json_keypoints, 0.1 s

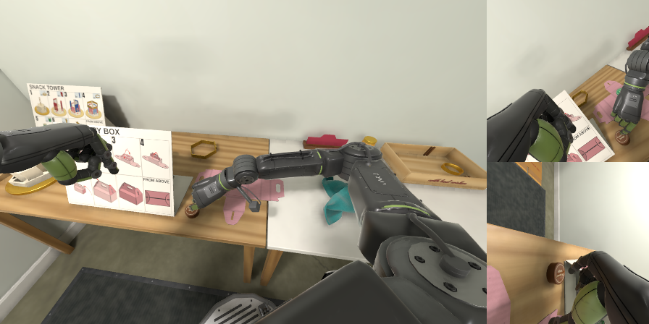R 450 -43 60, 56 12 -82, -22 98 -1, 53, tips 15 0 124, 15 93 125, 6 43 74, -10 40 66, -21 39 60. L 404 111 318, 20 -19 -96, -77 58 -27, 0, tips 21 -44 80, 18 -48 125, 6 -44 74, -10 -40 66, -22 -39 59. Base. Head -24 43. Camera 97 -34 545, 67 -30 -68, -41 -91 0
{"right": {"points": [382.9, -56.6, 158.4, 458.2, -78.1, 60.4, 442.4, -7.0, 59.8], "thumb": [15.0, 0.5, 124.3], "index": [14.9, 93.2, 125.1], "middle": [6.3, 43.4, 74.0], "ring": [-9.8, 40.0, 66.1], "little": [-21.3, 39.1, 59.6]}, "left": {"points": [379.9, 133.7, 433.1, 395.9, 116.6, 314.9, 411.3, 105.0, 320.4], "thumb": [21.0, -44.2, 80.2], "index": [17.7, -47.7, 124.6], "middle": [6.2, -43.7, 74.1], "ring": [-10.0, -40.4, 66.0], "little": [-22.0, -38.7, 59.5]}, "base": [0.0, 0.0, 0.000], "head": [-0.420, 0.751]}

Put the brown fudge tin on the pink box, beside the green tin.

{"right": {"points": [378.2, -29.9, 160.0, 455.6, -42.3, 62.1, 432.0, 26.4, 61.7], "thumb": [14.9, 0.6, 124.3], "index": [15.0, 93.4, 125.1], "middle": [6.2, 43.4, 74.1], "ring": [-9.9, 40.2, 66.1], "little": [-21.2, 39.3, 59.7]}, "left": {"points": [379.9, 133.9, 433.1, 395.9, 116.7, 315.0, 411.3, 105.2, 320.4], "thumb": [20.9, -44.2, 80.2], "index": [17.3, -48.2, 124.3], "middle": [6.2, -43.1, 74.2], "ring": [-10.1, -40.4, 66.6], "little": [-22.0, -38.8, 59.4]}, "base": [0.0, 0.1, 0.000]}
